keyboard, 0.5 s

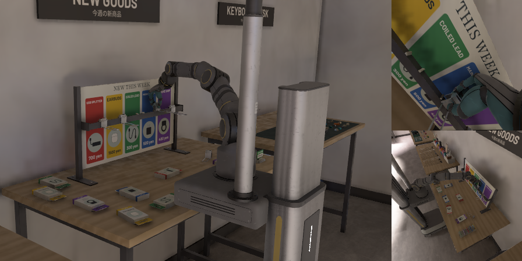R -165 364 2053, 5 97 23, -79 -10 61, 13, tips 12 26 104, 18 51 106, 3 52 105. Base. Camera 622, 1 22 97, 100 -3 0

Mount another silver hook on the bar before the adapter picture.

> f20 x13
